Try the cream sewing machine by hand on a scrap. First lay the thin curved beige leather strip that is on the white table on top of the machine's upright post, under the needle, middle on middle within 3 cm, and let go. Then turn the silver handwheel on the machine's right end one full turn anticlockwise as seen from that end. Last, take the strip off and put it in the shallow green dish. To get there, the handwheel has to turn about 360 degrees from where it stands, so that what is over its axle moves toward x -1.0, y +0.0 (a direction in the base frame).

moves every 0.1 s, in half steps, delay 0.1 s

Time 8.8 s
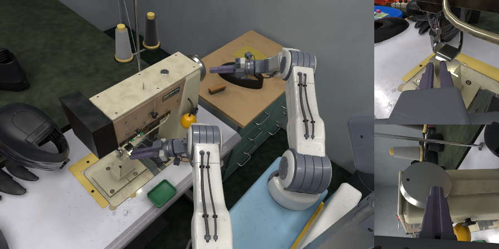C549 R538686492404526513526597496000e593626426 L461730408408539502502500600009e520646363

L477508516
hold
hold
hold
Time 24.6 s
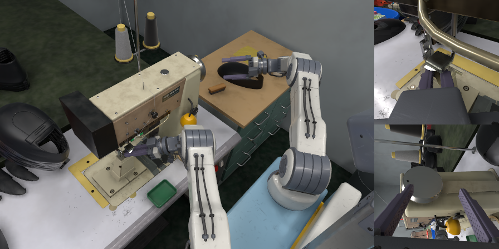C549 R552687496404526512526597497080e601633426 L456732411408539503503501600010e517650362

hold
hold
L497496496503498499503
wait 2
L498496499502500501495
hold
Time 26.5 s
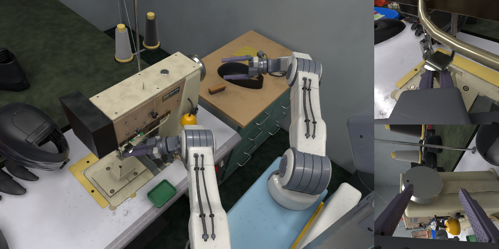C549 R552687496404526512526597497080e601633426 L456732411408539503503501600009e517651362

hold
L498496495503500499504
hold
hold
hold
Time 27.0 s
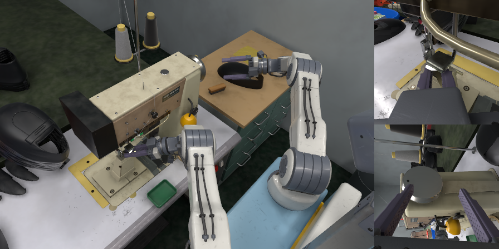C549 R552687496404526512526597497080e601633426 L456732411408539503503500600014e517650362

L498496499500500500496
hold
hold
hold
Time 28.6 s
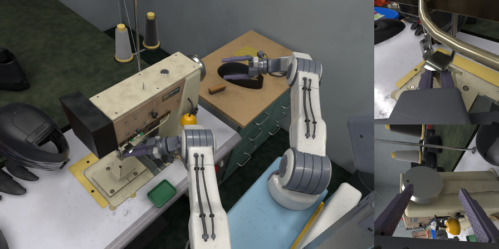C549 R552687496404526512526597497080e601633426 L456732411408539503503501600012e517650362

L498496499
L498496499503500499500
L498498499
L498504499
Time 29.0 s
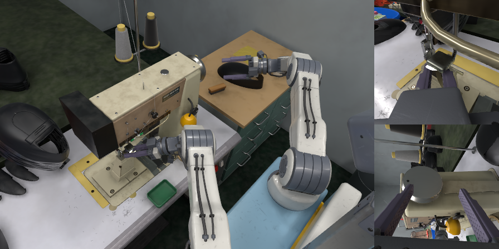C549 R552687496404526512526597497080e601633426 L456732411408539502503501600016e517650362

L498506499
hold
hold
hold
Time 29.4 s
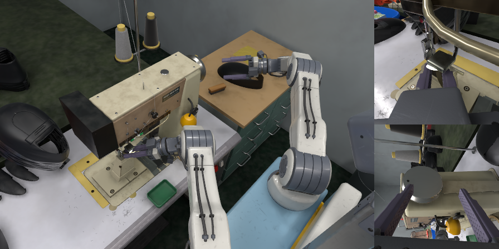C549 R552687496404526512526597497080e601633426 L455732411408539503503500600016e517651362

L500502500500500500494
hold
hold
hold
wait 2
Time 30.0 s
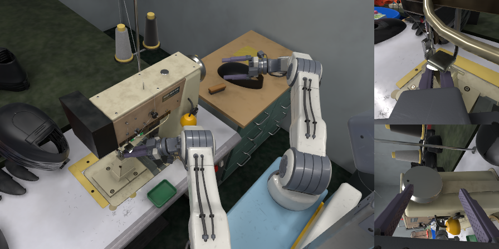C549 R552687496404526512526597497080e601633426 L455732410408539502502500600010e517651362

L501498503501500498504
L501492503
hold
hold
hold
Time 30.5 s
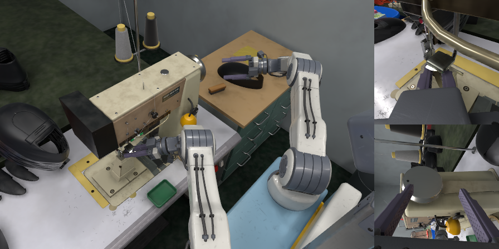C549 R552687496404526512526597497080e601633426 L455732411408539502503500600014e517650362

L500494500500500500495
hold
hold
hold
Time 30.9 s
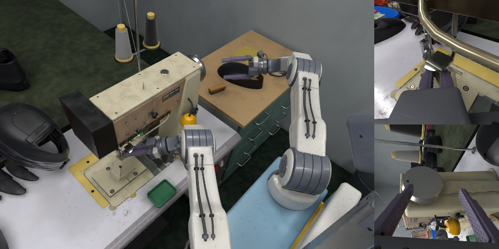C549 R552687496404526512526597497080e601633426 L455732411408539502503500600010e517650362

L499494497502500501506
hold
L500496500
L500502500
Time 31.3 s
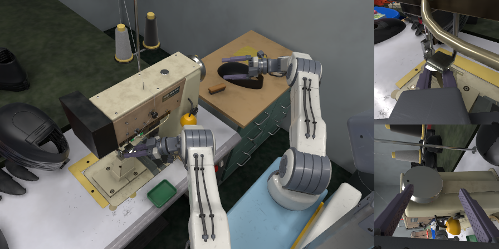C549 R552687496404526512526597497080e601633426 L455732411408539502503500600016e517650362

L500508500
hold
hold
hold
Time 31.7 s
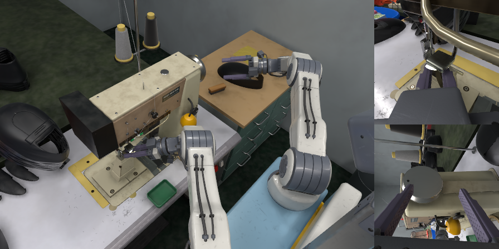C549 R552687496404526512526597497080e601633426 L455732411408539503503500600016e517651362

L501506498498500499494
hold
hold
hold
hold
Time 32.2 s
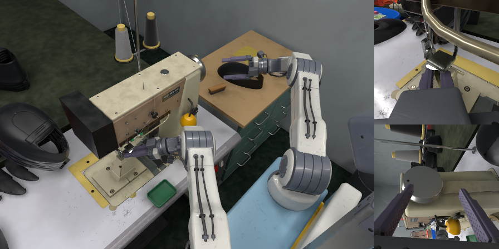C549 R552687496404526512526597497080e601633426 L455732411408538502502500600010e517651362

hold
L500498500501502498504
L500492500
hold
L500492500
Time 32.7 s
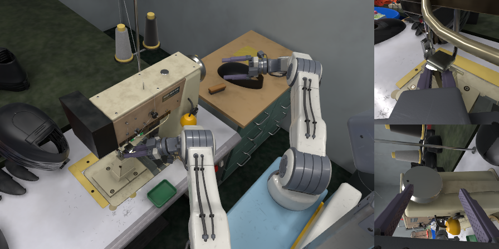C549 R552687496404526512526597497080e601633426 L455732411408539503503500600014e517651362

hold
hold
L500494500500500500495
hold
L500494500
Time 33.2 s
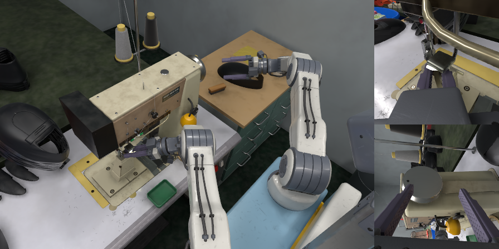C549 R552687496404526512526597497080e601633426 L455732411408539503504501600010e517650362

hold
L499494497503498499500
hold
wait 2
L499494497501500498506
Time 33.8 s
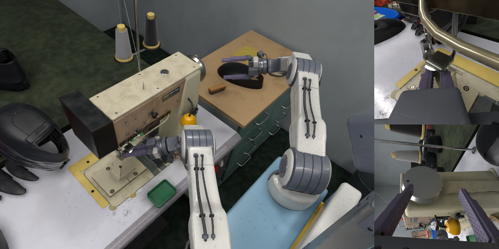C549 R552687496404526512526597497080e601633426 L455732411408539503503501600010e517650362

hold
hold
L500496500502500501500
L500500500
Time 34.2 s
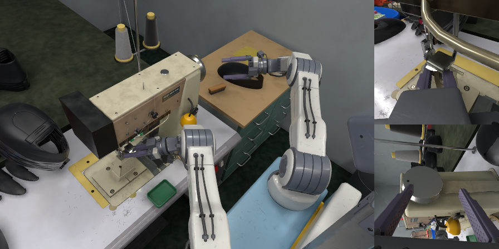C549 R552687496404526512526597497080e601633426 L455732411408539503503501600016e517650362

L500506500
L500510500
hold
hold
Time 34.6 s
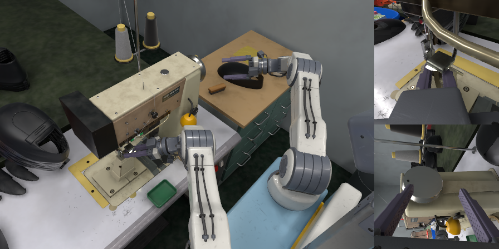C549 R552687496404526512526597497080e601633426 L455732411408538503503500600016e517651362

hold
L501508498499500497494
hold
hold
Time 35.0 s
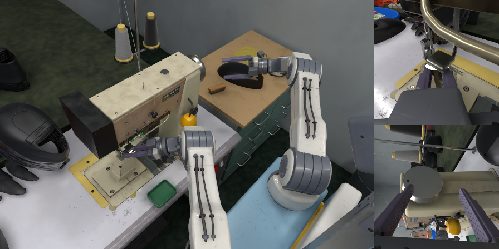C549 R552687496404526512526597497080e601633426 L455732411408538502503500600011e517651362

L500508500501500498497
hold
hold
L499506502501502498504
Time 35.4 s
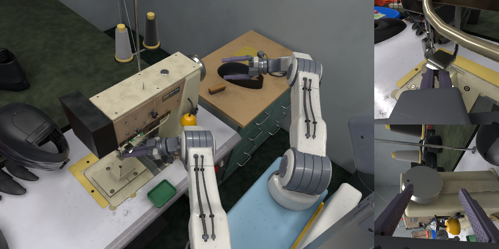C549 R552687496404526512526597497080e601633426 L455732410408539502502500600006e517651362

hold
hold
hold
hold
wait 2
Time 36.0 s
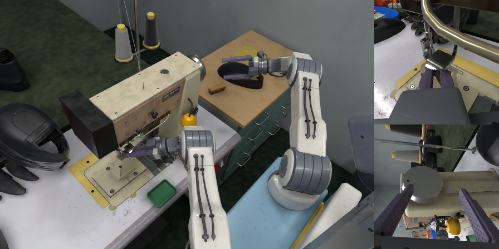C549 R552687496404526512526597497080e601633426 L455732411408539503503500600010e517651362

L500498500498500499504
L500492500
L499490497
hold
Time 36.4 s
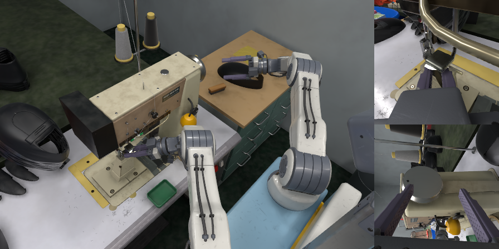C549 R552687496404526512526597497080e601633426 L455732411408539503503500600014e517651362

hold
hold
L500494500502500501495
hold
hold
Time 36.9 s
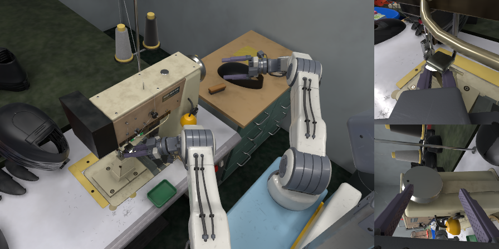C549 R552687496404526512526597497080e601633426 L455732411408539503503501600010e517650362

hold
hold
hold
L500494496501500498503
hold
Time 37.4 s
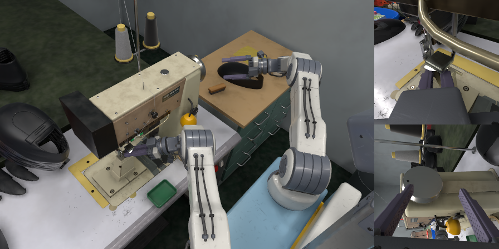C549 R552687496404526512526597497080e601633426 L455732411408539502503501600014e517650362

L500496500501500498495
hold
L499494497
hold
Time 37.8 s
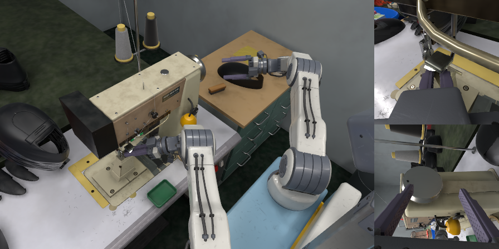C549 R552687496404526512526597497080e601633426 L456732411408539503503501600009e517650362

hold
hold
L498494495502498501504
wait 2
L498494499503500499495
hold
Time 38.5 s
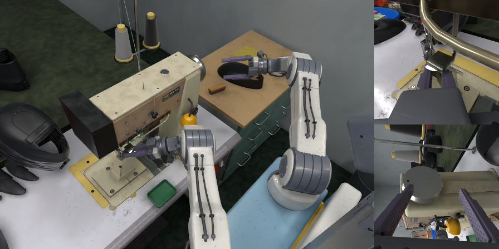C549 R552687496404526512526597497080e601633426 L455732411408539502503501600014e517650362

hold
hold
L498494495
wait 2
L498494495502500501504
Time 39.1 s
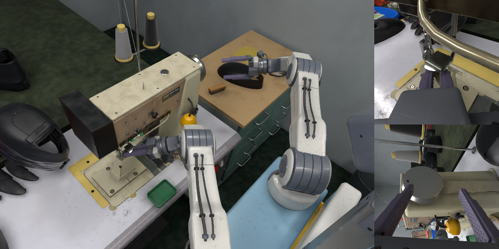C549 R552687496404526512526597497080e601633426 L456732411408539503503501600009e517650362

hold
L498494499502500501495
hold
hold
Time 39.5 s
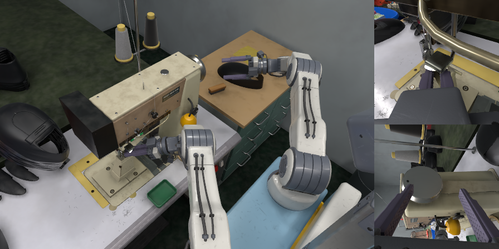C549 R552687496404526512526597497080e601633426 L456732411408539503503500600009e517650362

hold
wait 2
L498496495501498498504
hold
L499496497501500498495
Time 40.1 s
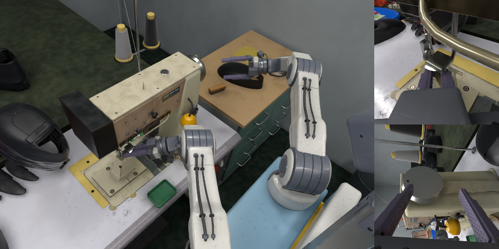C549 R552687496404526512526597497080e601633426 L455732411408539503503501600014e517650362

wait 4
L498494495
hold
hold
L498494495502498501504
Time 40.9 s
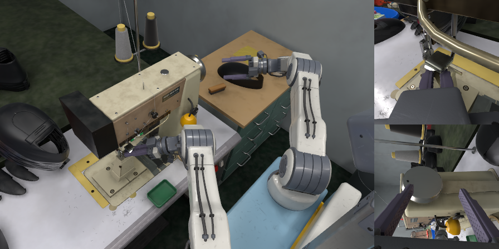C549 R552687496404526512526597497080e601633426 L456732411408539503503501600009e517650362

hold
L498496499502500501496
hold
hold
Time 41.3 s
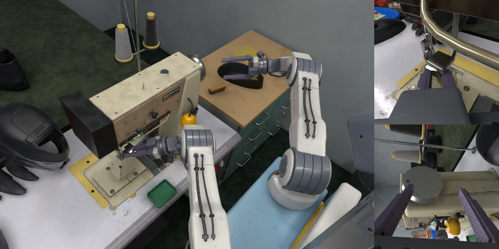C549 R552687496404526512526597497080e601633426 L456732411408539502503501600013e517650362

hold
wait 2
L498496495501500498505
hold
hold
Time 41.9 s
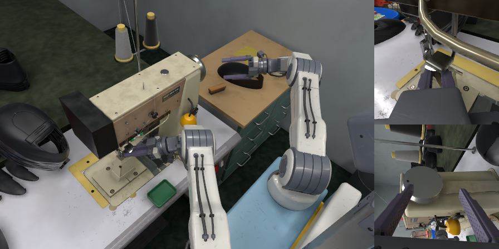C549 R552687496404526512526597497080e601633426 L456732411408539502503501600016e517650362

L498496499
L498500499
L498506499
L498510499
hold
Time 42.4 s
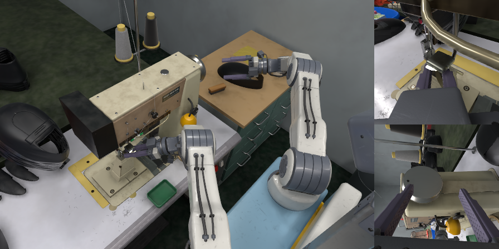C549 R552687496404526512526597497080e601633426 L455732411408539503503500600016e517650362

L500508500
hold
hold
hold
L500508500501500498494
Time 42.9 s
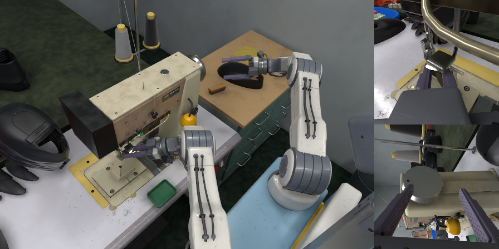C549 R552687496404526512526597497080e601633426 L455732411408539503503500600016e517651362

hold
hold
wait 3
L500504504
L500500504501502498505
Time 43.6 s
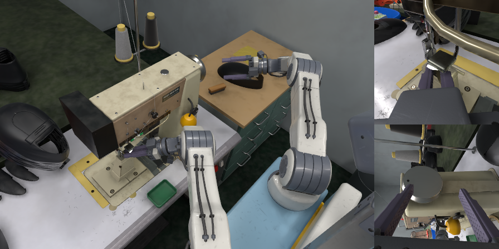C549 R552687496404526512526597497080e601633426 L455732410408538502502500600011e517651362

L502498505
hold
hold
hold
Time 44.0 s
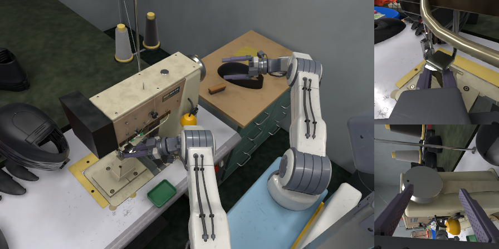C549 R552687496404526512526597497080e601633426 L455732411408539503503500600016e517651362

hold
L500502500
hold
L500504500
hold
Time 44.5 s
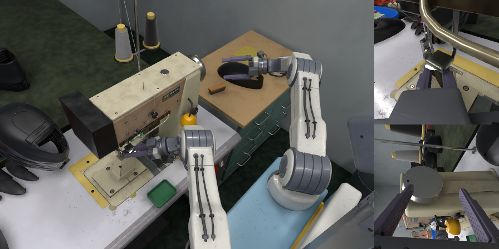C549 R552687496404526512526597497080e601633426 L455732411408539503503500600016e517651362

L500502500500500500494
hold
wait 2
L503498499
L505496498
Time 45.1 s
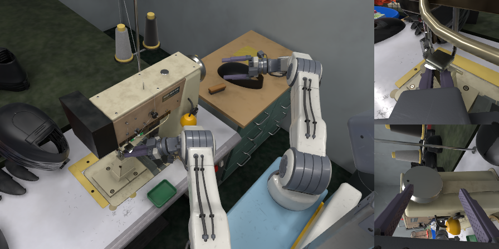C549 R552687496404526512526597497080e601633426 L456732411408539503503500600010e517651362

L513492500
L518490500
L516492499
hold
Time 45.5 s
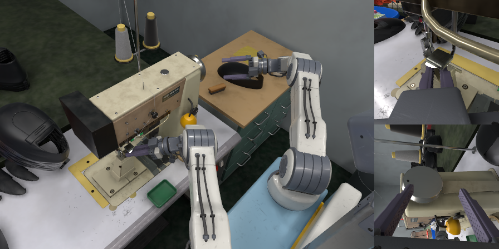C549 R552687496404526512526597497080e601633426 L458731411408539503503500600010e518650363

hold
hold
hold
L500498500500500500504
hold
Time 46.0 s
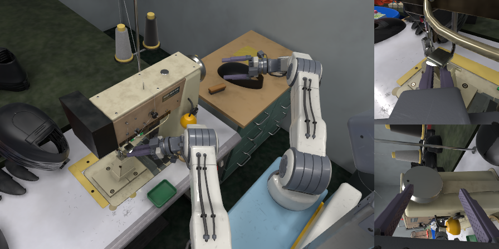C549 R552687496404526512526597497080e601633426 L458731411408539503503500600014e519649363

hold
L500500500
hold
hold
L500500500500500500496
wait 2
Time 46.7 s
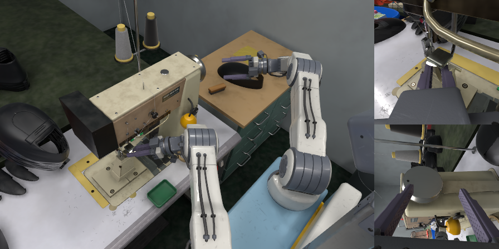C549 R552687496404526512526597497080e601633426 L458731411408539503503500600010e519649363

hold
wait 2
L500500500500500500506
hold
hold
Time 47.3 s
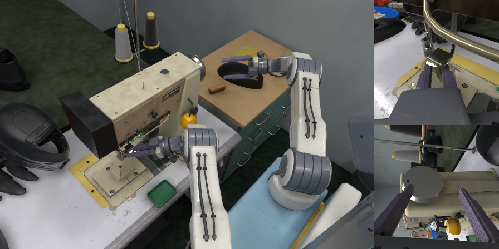C549 R552687496404526512526597497080e601633426 L458731411408539503503500600015e519649363

hold
L496502500
L489506499
L485508499
L487508500
L488506501
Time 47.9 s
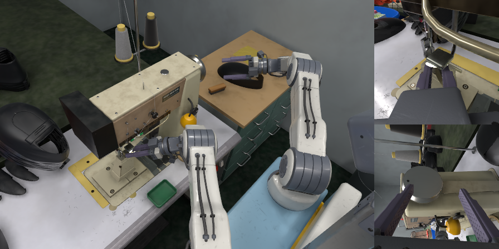C549 R552687496404526512526597497080e601633426 L457732411408539503503500600015e518650363

hold
L497502501
hold
hold
L500500500500500500494
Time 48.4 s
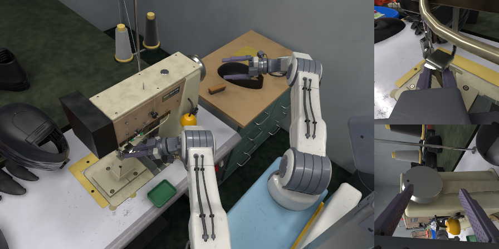C549 R552687496404526512526597497080e601633426 L456732411408539503503500600016e517651362

hold
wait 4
L502498501
L504496500
L513492500
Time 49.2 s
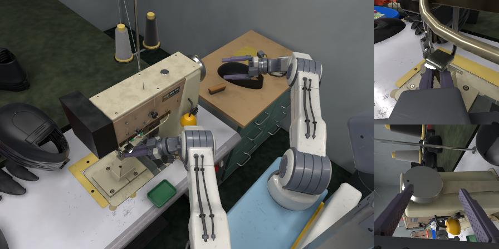C549 R552687496404526512526597497080e601633426 L456732411408539503503500600009e517651362

L519490498
L516492499
hold
hold
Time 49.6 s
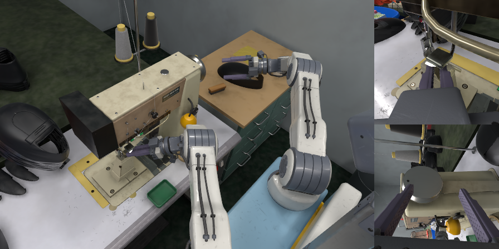C549 R552687496404526512526597497080e601633426 L458731411408539503503500600009e519650363

hold
L502500501500500500506
hold
L500500500
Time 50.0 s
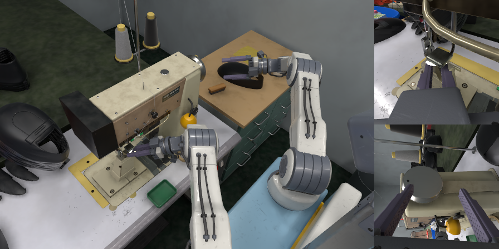C549 R552687496404526512526597497080e601633426 L458731411408539503503500600015e519649363

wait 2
L492502498
L487506500
L483508499
L487508500
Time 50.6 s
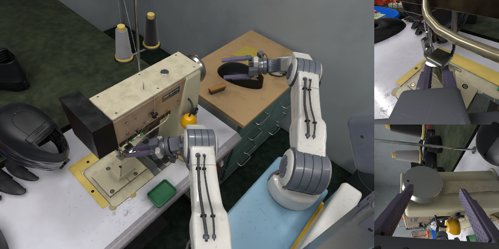C549 R552687496404526512526597497080e601633426 L457732411408539503503500600015e518650363

L491504500
hold
hold
hold
L500500500500500500493
